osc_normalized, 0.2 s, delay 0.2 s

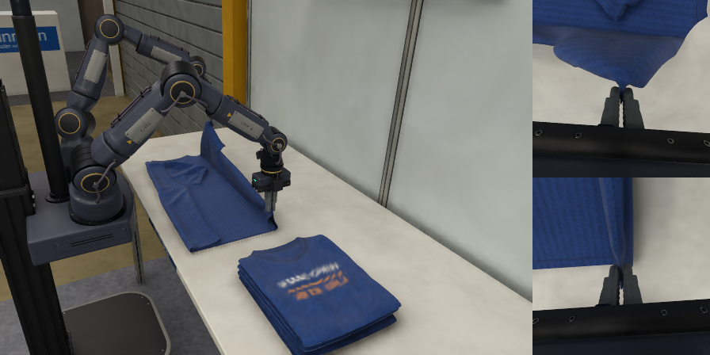R 540 -335 80, 0 0 -100, 100 0 0, 5. L 558 166 206, 28 0 -96, 0 100 0, 5. Base. Camera -25 -1305 733, 44 78 -44, 88 -48 3

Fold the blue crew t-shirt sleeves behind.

[-0.070, 0.000, -0.006, 0.000, 0.000, 0.000, 0.91, -0.186, 0.002, -0.031, -0.004, 0.038, 0.001, 0.93, 0.000, 0.000, 0.000]
